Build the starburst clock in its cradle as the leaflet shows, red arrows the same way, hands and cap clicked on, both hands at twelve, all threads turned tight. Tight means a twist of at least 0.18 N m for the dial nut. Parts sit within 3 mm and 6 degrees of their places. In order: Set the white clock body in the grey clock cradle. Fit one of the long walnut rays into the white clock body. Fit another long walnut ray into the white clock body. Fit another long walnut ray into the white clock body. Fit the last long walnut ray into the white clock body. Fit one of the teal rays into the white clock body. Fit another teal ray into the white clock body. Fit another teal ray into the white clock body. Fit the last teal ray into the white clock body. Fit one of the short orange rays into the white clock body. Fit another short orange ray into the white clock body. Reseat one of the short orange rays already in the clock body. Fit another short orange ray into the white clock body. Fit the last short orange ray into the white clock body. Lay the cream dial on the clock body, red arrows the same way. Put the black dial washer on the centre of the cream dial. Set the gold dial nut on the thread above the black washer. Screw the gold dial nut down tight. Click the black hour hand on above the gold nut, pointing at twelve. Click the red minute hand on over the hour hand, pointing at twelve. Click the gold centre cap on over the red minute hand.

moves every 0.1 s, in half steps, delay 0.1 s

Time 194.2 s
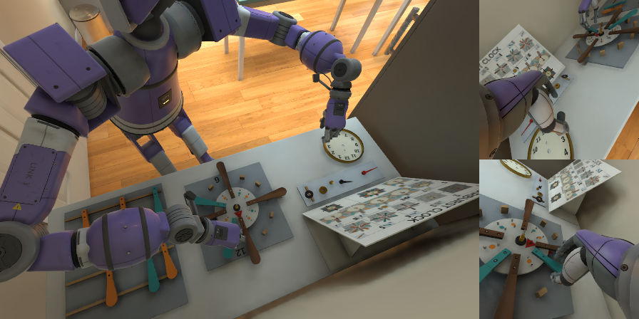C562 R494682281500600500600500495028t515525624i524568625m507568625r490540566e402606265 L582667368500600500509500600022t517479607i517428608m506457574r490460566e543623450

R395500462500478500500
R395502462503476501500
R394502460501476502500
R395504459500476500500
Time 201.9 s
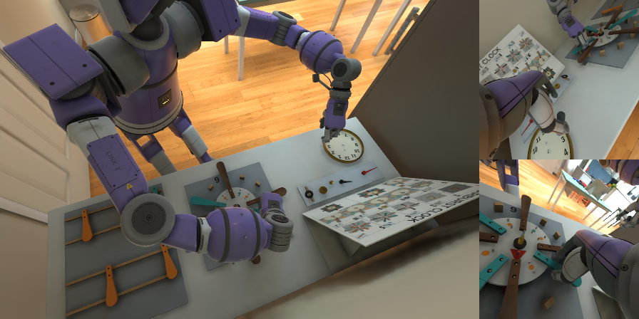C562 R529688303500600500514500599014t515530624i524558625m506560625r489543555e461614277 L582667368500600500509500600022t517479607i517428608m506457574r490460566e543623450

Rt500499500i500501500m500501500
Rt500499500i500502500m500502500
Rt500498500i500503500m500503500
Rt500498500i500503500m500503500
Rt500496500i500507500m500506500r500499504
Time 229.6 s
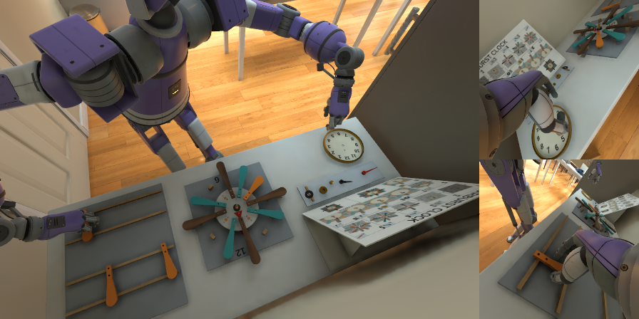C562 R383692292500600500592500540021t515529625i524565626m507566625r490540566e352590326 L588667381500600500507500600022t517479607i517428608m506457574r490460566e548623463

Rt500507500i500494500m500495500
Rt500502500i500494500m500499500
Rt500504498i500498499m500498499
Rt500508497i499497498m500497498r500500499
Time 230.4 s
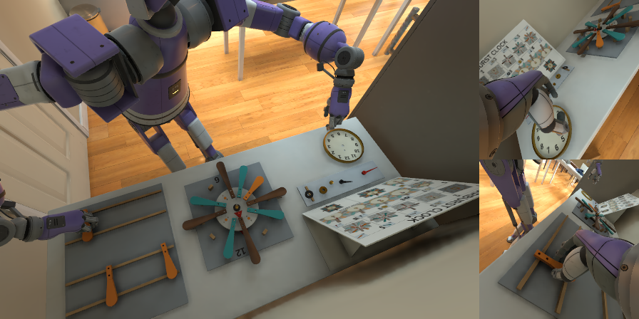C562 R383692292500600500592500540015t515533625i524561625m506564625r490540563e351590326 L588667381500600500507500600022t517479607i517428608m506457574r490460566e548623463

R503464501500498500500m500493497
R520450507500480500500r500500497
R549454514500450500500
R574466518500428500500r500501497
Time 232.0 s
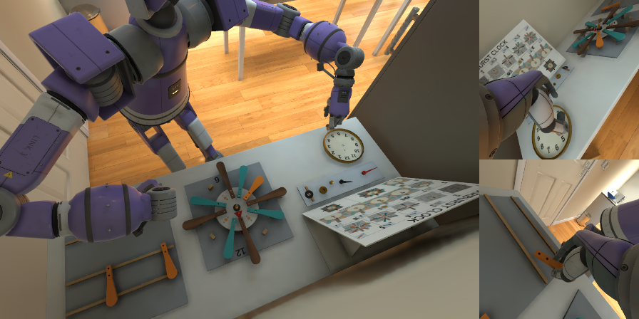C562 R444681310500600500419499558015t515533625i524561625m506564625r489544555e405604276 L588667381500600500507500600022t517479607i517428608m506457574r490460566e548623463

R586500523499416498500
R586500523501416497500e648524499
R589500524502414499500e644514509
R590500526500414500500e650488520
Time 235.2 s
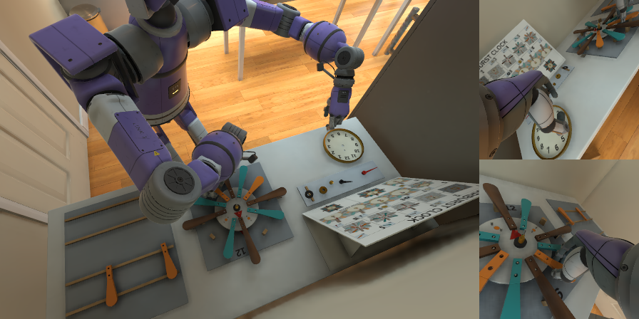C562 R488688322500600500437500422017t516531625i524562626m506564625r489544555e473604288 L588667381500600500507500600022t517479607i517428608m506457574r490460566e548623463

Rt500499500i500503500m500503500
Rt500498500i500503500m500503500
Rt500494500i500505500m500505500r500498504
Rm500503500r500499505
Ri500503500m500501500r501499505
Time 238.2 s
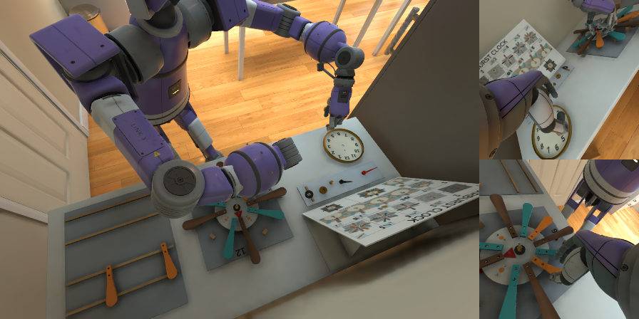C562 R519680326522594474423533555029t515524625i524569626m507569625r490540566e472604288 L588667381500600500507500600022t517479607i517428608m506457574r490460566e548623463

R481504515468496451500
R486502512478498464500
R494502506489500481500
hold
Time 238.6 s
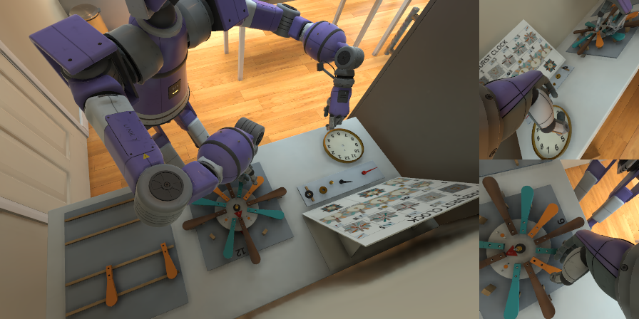C562 R516680328551575457439566543029t515524625i524569626m507569625r490540566e470602286 L588667381500600500507500600022t517479607i517428608m506457574r490460566e548623463

hold
hold
hold
R505498497510500518500
R511496491521502534500
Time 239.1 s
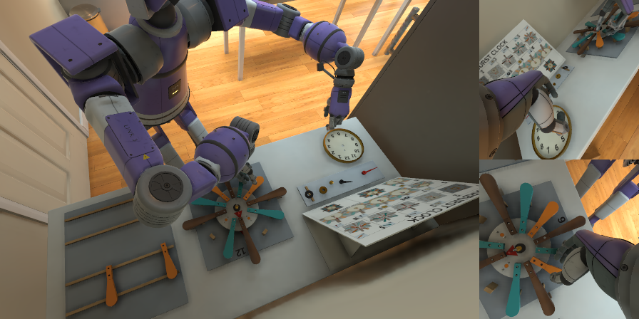C562 R516681328550575457439566544029t515524625i524569626m507569625r490540566e470602286 L588667381500600500507500600022t517479607i517428608m506457574r490460566e548623463

R522494486532502549500
R524496485538502557500
R522496490534502550500
R515498494524502535500
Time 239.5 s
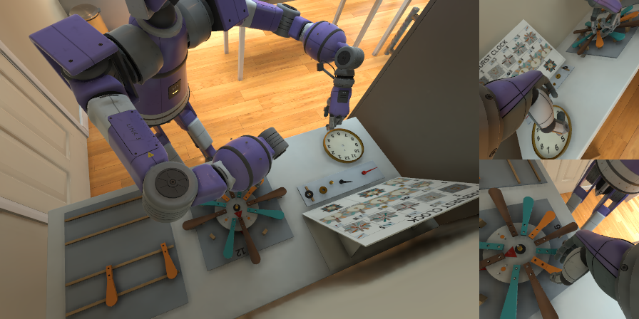C562 R519680326517596477422527556029t515524625i524569626m507569625r490540566e476605291 L588667381500600500507500600022t517479607i517428608m506457574r490460566e548623463

R507500496511502517500e519504517
hold
R502500499500500500500
R500500500
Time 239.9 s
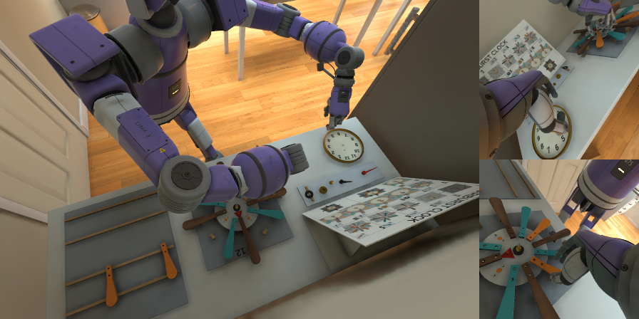C562 R520680326506599485420513558029t515524625i524569626m507569625r490540566e478606293 L588667381500600500507500600022t517479607i517428608m506457574r490460566e548623463

hold
hold
hold
R501516497501500502500
R503532496504500503500
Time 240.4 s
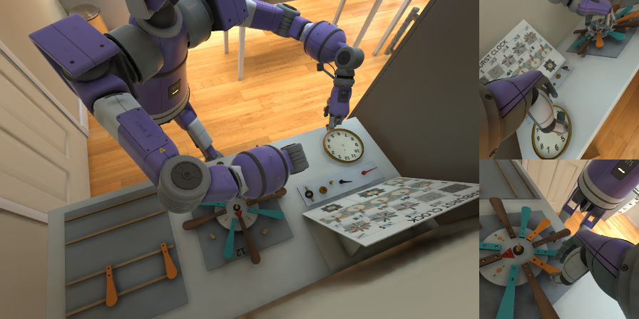C562 R521681326505599485420513558029t515524625i524569626m507569625r490540566e478607294 L588667381500600500507500600022t517479607i517428608m506457574r490460566e548623463

R501536497
R501528497
R501518497
hold
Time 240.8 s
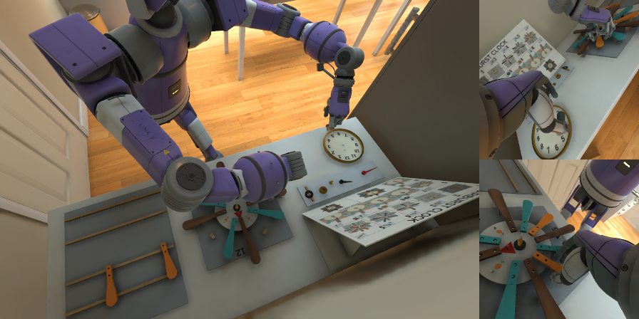C562 R521687325504599487420511558029t515524625i524569626m507569625r490540566e479611295 L588667381500600500507500600022t517479607i517428608m506457574r490460566e548623463

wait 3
Rt500507500i500494500m500495500
hold
Ri500494500m500495500
Rt499506500i500494500m500495500
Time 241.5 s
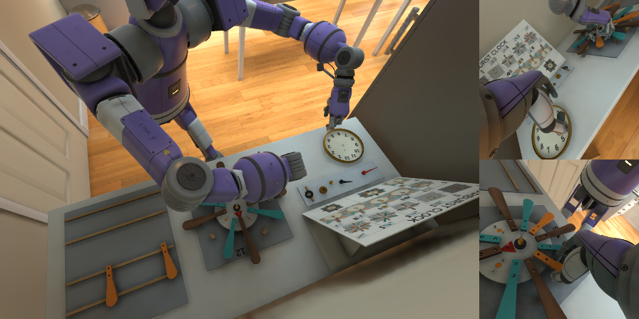C562 R521688325505599487420512558019t516530625i524564626m506565625r490540566e479611295 L588667381500600500507500600022t517479607i517428608m506457574r490460566e548623463

Rt499501500i500494500m500495500
Rt500502499i500498499m500499499
Rt500507498i499497499m500498499r500500499
R500500500t501513496i499497498m500497498r500500497
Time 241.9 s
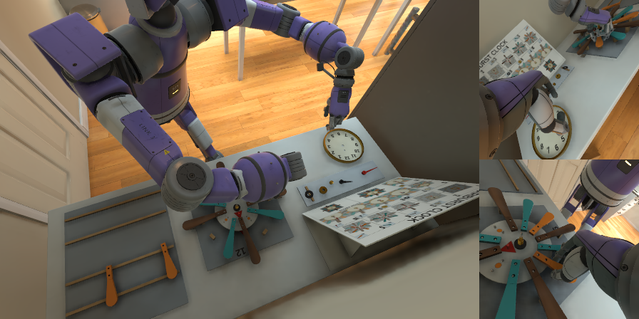C562 R521688325505599487420512558017t515530625i524560626m507563625r490540566e479611295 L588667381500600500507500600022t517479607i517428608m506457574r490460566e548623463

Rt501515496i499494498m499495498
Rt501513496m499494498r500500497
R500496500503502501500r500500497
R501488497508504502500r500500497
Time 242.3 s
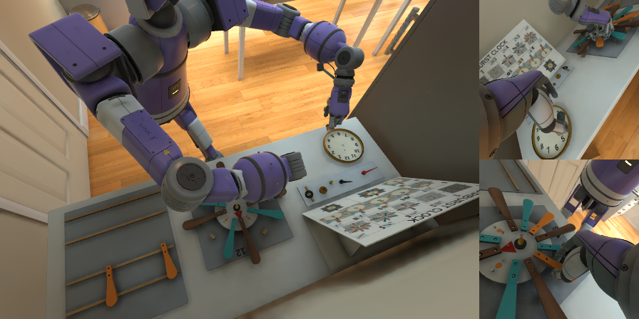C562 R521687325504599487420511559015t515532624i524561626m506563625r490540563e478611295 L588667381500600500507500600022t517479607i517428608m506457574r490460566e548623463

R500484496514508504500r500500497
R499488494519512505500
R499494494516510505500i499493498r500501497
R498498496508504502500
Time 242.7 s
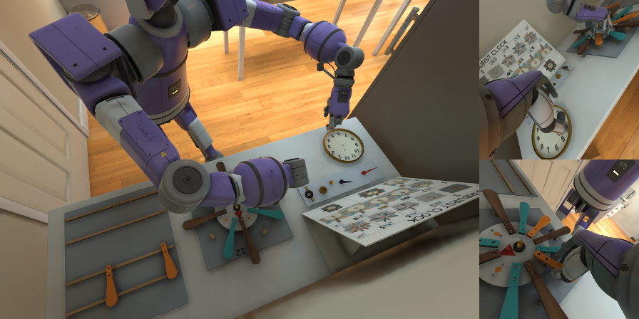C562 R521685324501600498424502565015t515532624i524561626m506563626r490540559e476612294 L588667381500600500507500600022t517479607i517428608m506457574r490460566e548623463

hold
R500500500r500501498
hold
hold
hold
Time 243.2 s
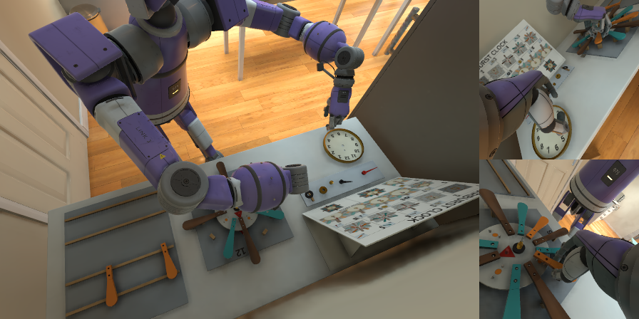C562 R520685324500600500424500565015t515532624i524561626m506563626r490542556e476612294 L588667381500600500507500600022t517479607i517428608m506457574r490460566e548623463

hold
R501504502500498500500
R504508503500496500500
R504510503
R501510502
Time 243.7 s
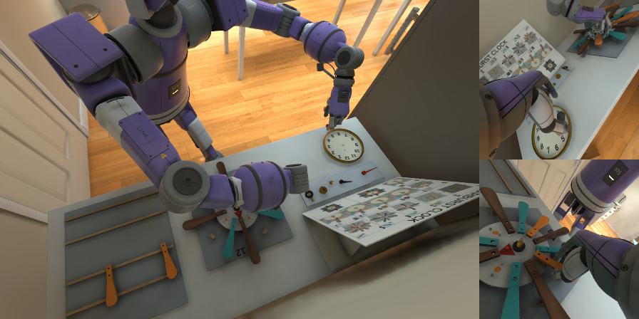C562 R521686325500600500423500564015t515532624i524561626m506563626r490542556e477613295 L588667381500600500507500600022t517479607i517428608m506457574r490460566e548623463

R500512500
R500512500
hold
hold
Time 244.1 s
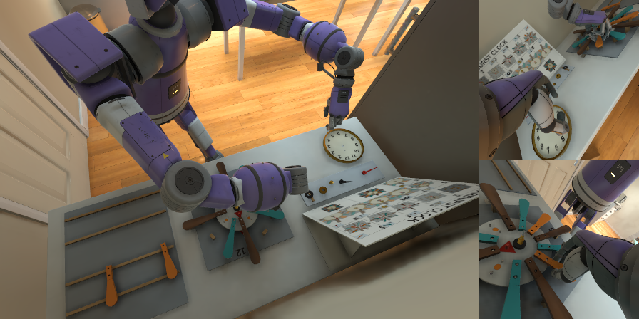C562 R521688325500600500423500564015t515532624i524561625m506563626r490542556e477614295 L588667381500600500507500600022t517479607i517428608m506457574r490460566e548623463

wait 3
Rt500506499i499497499m500496499
Rt500499500i500499500m500499500
Ri500501500m500501500
Rt500499500i500502500m500502500
Rt500499500i500503500m500503500
Rt500498500i500503500m500503500
Rt500494500i500506500m500505500r500499504
Rt500495500m500503500r500499505
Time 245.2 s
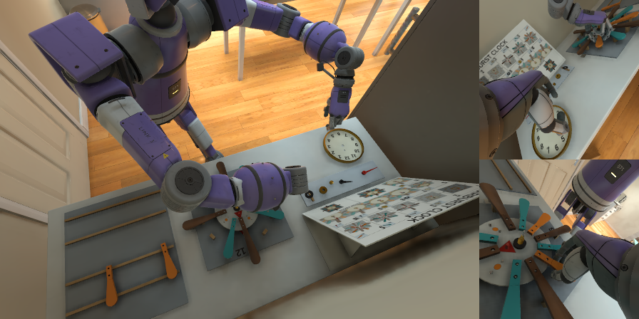C562 R521688325500600500423500564023t515528625i524565626m506568626r490542557e477614295 L588667381500600500507500600022t517479607i517428608m506457574r490460566e548623463

Rr500499505
Rr500499506
Rm500500499r500499505
hold
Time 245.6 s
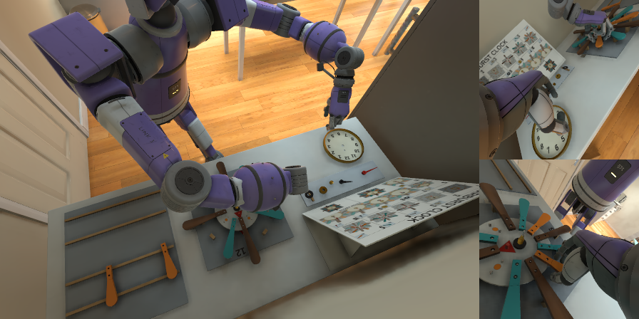C562 R521688325500600500423500564029t515525625i524569626m506569626r490540564e477614295 L588667381500600500507500600022t517479607i517428608m506457574r490460566e548623463

R500486500
R500460500r500500501e499472489
R485438490500508500500
R462428473500520500500
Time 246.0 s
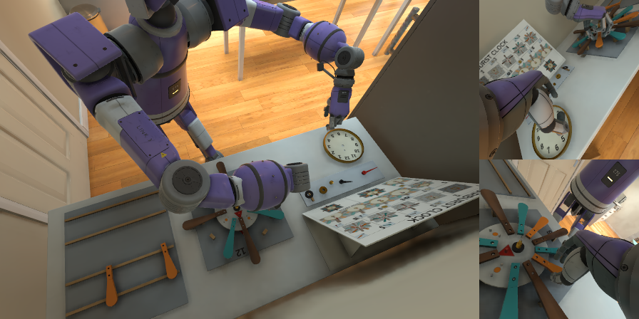C562 R520680324500600499425500566029t515525625i524569626m506569625r490540566e475609292 L588667381500600500507500600022t517479607i517428608m506457574r490460566e548622463

R435442453501534502500
R414468440501548502500e378476428
R401490432500556500500e359482434
R398500431502556499500e350488452
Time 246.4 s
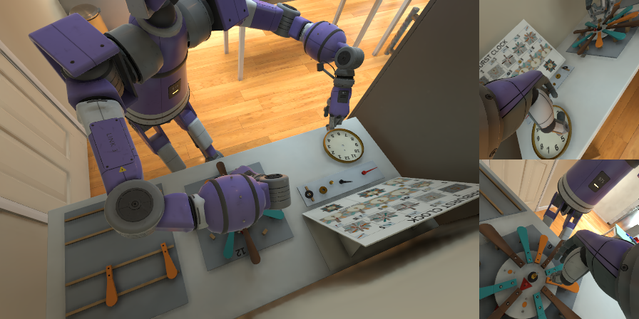C562 R503672312500600499450501587029t515525625i524569626m506569625r490540566e451604277 L588667381500600500507500600022t517479607i517428608m506457574r490460566e548623463

R397506429503556501500e351492470
R400512430501556502500e356492488
R401522432501554502500e364494502
R402524431500554500500e373490513
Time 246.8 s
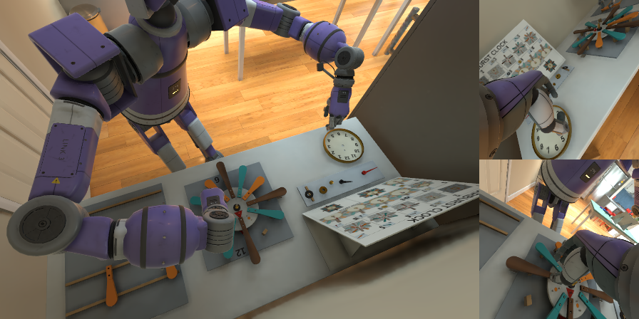C562 R481674296500600500490500599029t515525625i524569626m506569625r490540566e419602273 L588667381500600500507500600022t517479607i517428608m506457574r490460566e548622463

R400528430501556502500
R401528432500554500500
R401528432498554501500
R403522432498554501500
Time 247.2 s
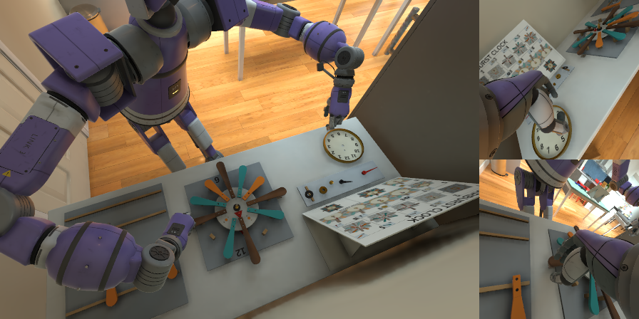C562 R459680281500600500532500595029t515525625i524569626m506569625r490540566e394600279 L588667381500600500507500600022t517479607i517428608m506457574r490460566e548623463

R402514431500554500500
R403506432500554500500
R402504431500554500500
R401502432500554500500
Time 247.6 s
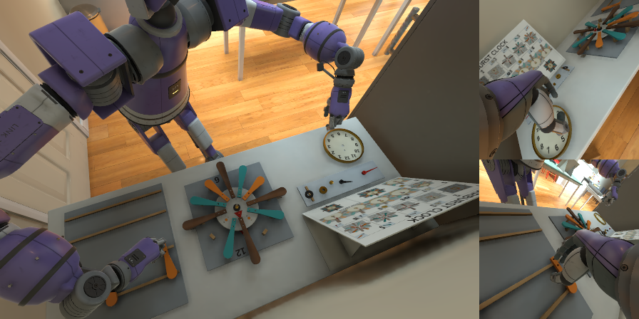C562 R438683265500600500568499573029t515525625i524569626m506569625r490540566e380595287 L588667381500600500507500600022t517479607i517428608m506457574r490460566e548623463

R402502433498554501500
R404502434498554501500
R419504444500546500500
R447512461500530500500
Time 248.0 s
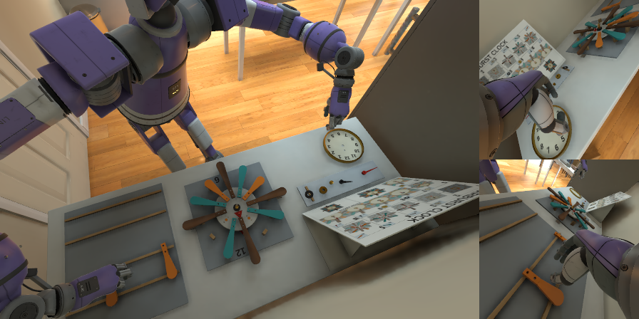C562 R417683251501600500591499541029t515525625i524569626m506569625r490540566e374592291 L588667381500600500507500600022t517479607i517428608m506457574r490460566e548623463

R472512479499516503500
R489506492
R497502499
hold
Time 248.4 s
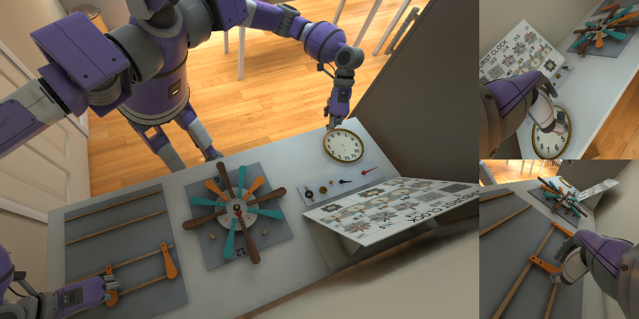C562 R413685248500600500594500535029t515525625i524569626m506569625r490540566e374592291 L588667381500600500507500600022t517479607i517428608m506457574r490460566e548623463

hold
hold
R503516505
R504532507
R503536505499502498500
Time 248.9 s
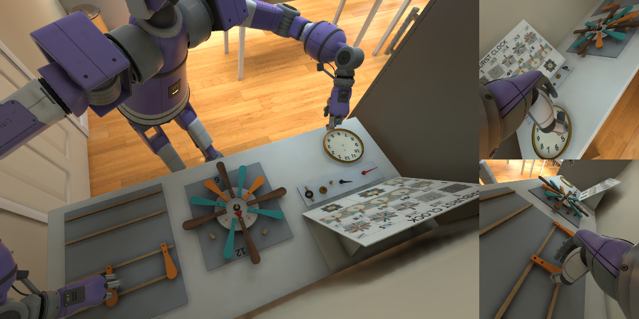C562 R414688249499600500594501535029t515525625i524569626m506569625r490540566e376594290 L588667381500600500507500600022t517479607i517428608m506457574r490460566e548623463

R501530502
R500518500500500500500
hold
hold
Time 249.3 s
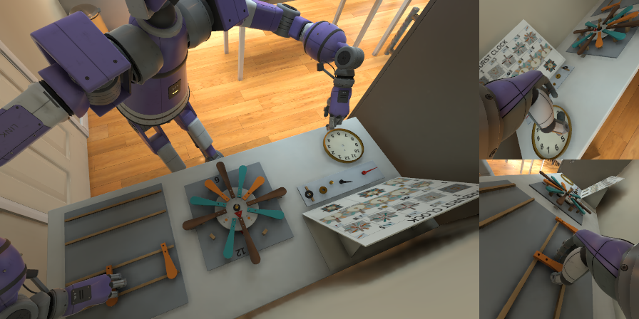C562 R414692249500600500594500534029t515525625i524569626m506569625r490540566e378595289 L588667381500600500507500600022t517479607i517428608m506457574r490460566e548623463

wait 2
Rt500506500i500494500m500495500
hold
Rt500506500i500494500
Rt500505500i500494500m500495500
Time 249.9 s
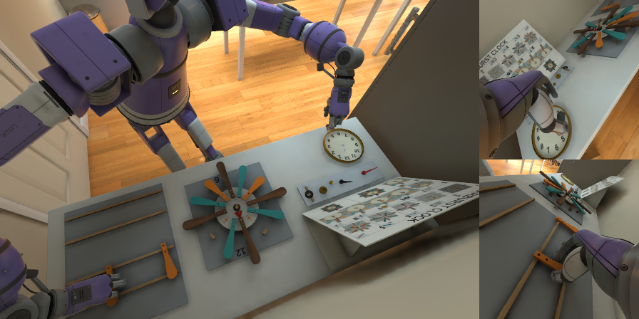C562 R414692249500600500594500534019t515530625i524563626m506565625r490540566e377595289 L588667381500600500507500600022t517479607i517428608m506457574r490460566e548623463

Rt500505500i500494500
Rt500502499i500498499m500499500
Rt501506498i499498499m500499499r500500499
Rt501511496i499496498m500497498r500500497
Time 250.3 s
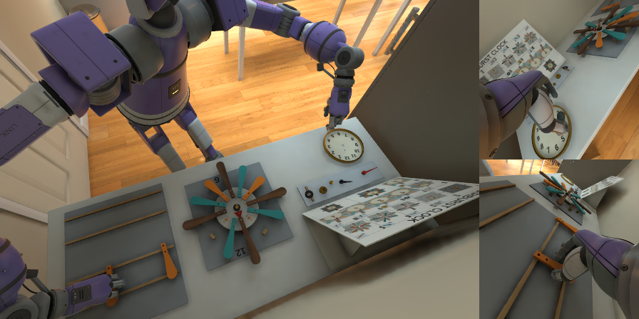C562 R414692249500600500594500534017t515531625i524561626m506564625r490540566e377595289 L588667381500600500507500600022t517479607i517428608m506457574r490460566e548623463

Rt501513496i499494498m500495498
Rr500500497
R500486500r500500497
R500464500r500500497
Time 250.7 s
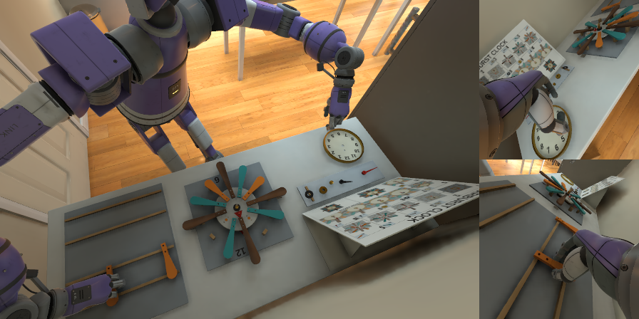C562 R414691249500600500594500534015t515532624i524561625m507564625r490540562e377595289 L588667381500600500507500600022t517479607i517428608m506457574r490460566e548623463

R516450509500508500500m499494498r500500497
R548452526500520500500
R577466540500530500500r500501497
R594484546500536500500
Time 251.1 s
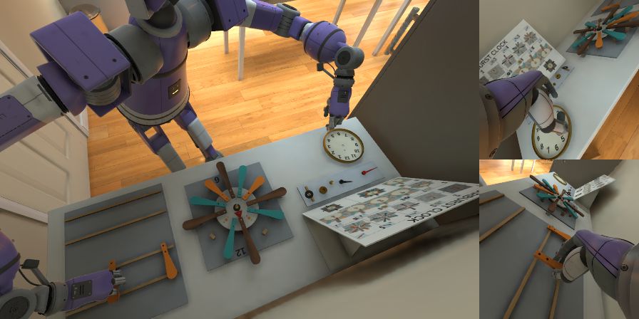C562 R424682254499600500598501521015t515532624i524561625m506563625r490540559e371589295 L588667381500600500507500600022t517479607i517428608m506457574r490460566e548623463

R595498548502538499500
R591502546502538499500r500501498
R580500541500534500500
R567498534499526498500
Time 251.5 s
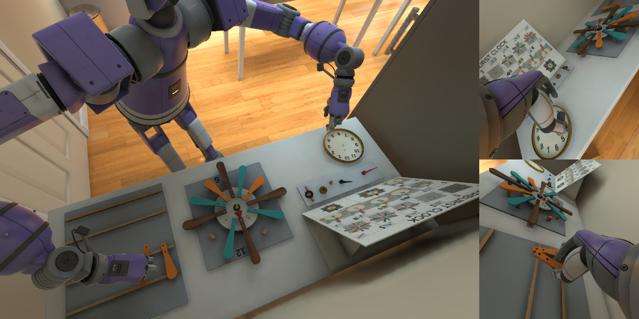C562 R443682264499600500600501494015t515532624i524561625m506563625r490542556e372586294 L588667381500600500507500600022t517479607i517428608m506457574r490460566e548623463

R551500527501520497500r499501500
R548500524502518499500
R545500523500518500500
R548500524500520500500
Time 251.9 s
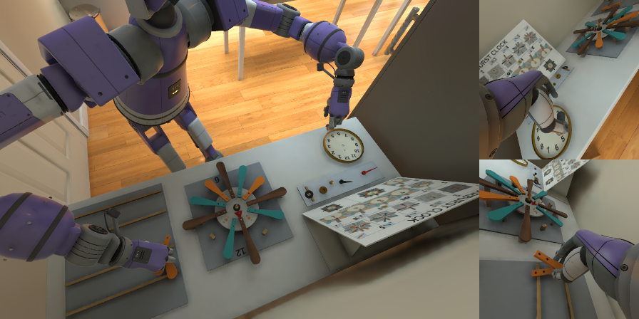C562 R454681270500600500598500480015t515532624i524561625m506563625r489543556e375587291 L588667381500600500507500600022t517479607i517428608m506457574r490460566e548623463

R554500527500522500500
R558500527499524498500
R564500529499526498500
R578500537500532500500
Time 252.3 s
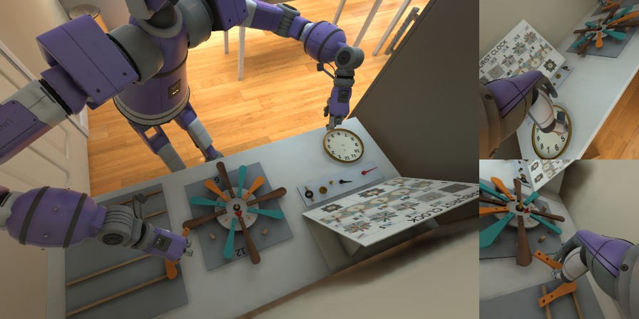C562 R466682277500600500593500464015t515532624i524561625m506563625r489543556e379594287 L588667381500600500507500600022t517479607i517428608m506457574r490460566e548623463

R596498545500540500500
R599498546499540498500
R589502545499536498500
R558514530498524501500
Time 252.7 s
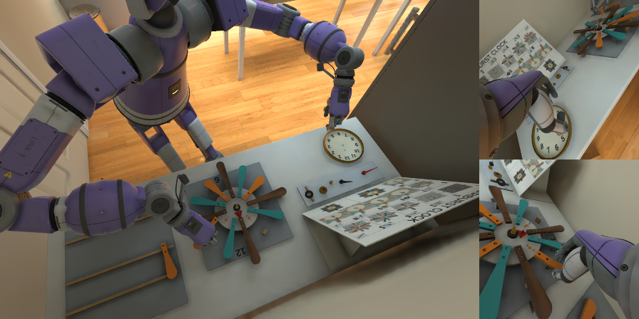C562 R487681287501600500579499439015t515532624i524561625m506563625r489543556e397612280 L588667381500600500507500600022t517479607i517428608m506457574r490460566e548623463

R527522515499512503500
R510516506
hold
hold
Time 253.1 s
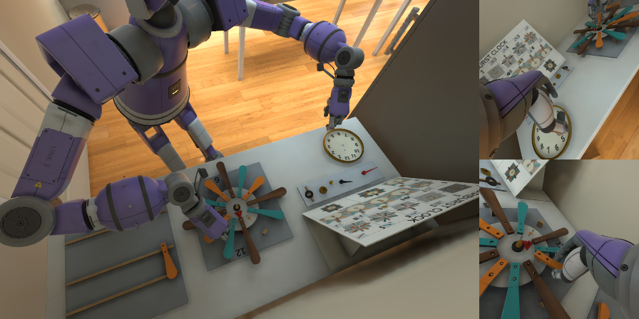C562 R491684289500600500576500435015t515532624i524561625m506563625r489543556e402617280 L588667381500600500507500600022t517479607i517428608m506457574r490460566e548623463

hold
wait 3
R500504500
R501508502500498500500
R501508502
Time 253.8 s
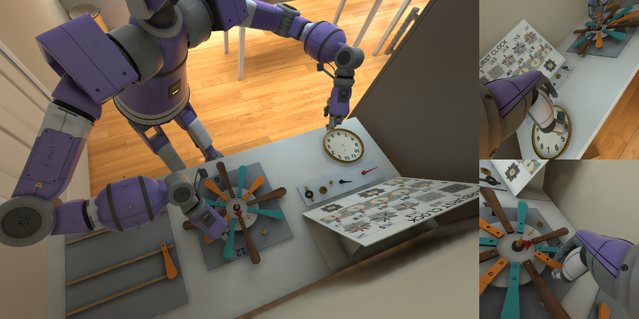C562 R491685289500600500576500435015t515532624i524561625m506563625r489543556e402618280 L588667381500600500507500600022t517479607i517428608m506457574r490460566e548623463

R500508500500498500500
R500508500
R500508500
R500508500
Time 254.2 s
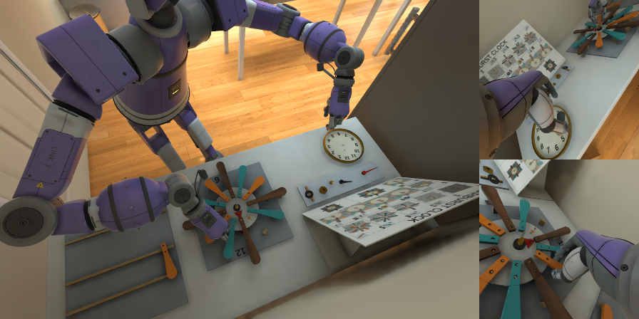C562 R491687289500600500577500436015t515532624i524560625m506563625r489543556e402618280 L588667381500600500507500600022t517479607i517428608m506457574r490460566e548623463

R500508500
hold
hold
hold
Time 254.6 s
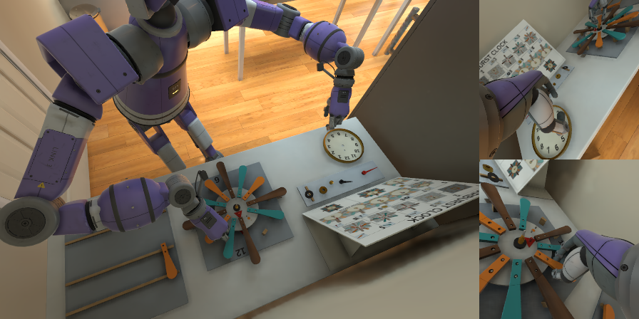C562 R491688289500600500577500436015t515532624i524560625m506563625r489543556e403619280 L588667381500600500507500600022t517479607i517428608m506457574r490460566e548623463

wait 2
Rt501505499i499497499m500497499
Rt500499500i500499500m500499500
Ri500501500m500501500
Rt500499500i500502500m500502500
Rt500499500i500503500m500503500
Rt500498500i500503500m500503500
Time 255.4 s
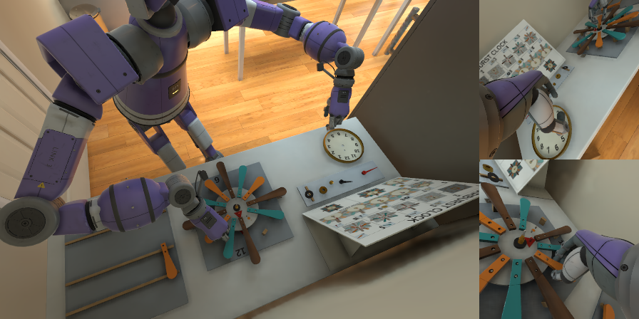C562 R491688289500600500577500436019t515530624i524563626m506565625r489543556e403619280 L588667381500600500507500600022t517479607i517428608m506457574r490460566e548623463

Rt500495500i500506500m500505500r500499504
Rm500503500r501498506
Rr501498507
Rr500499505
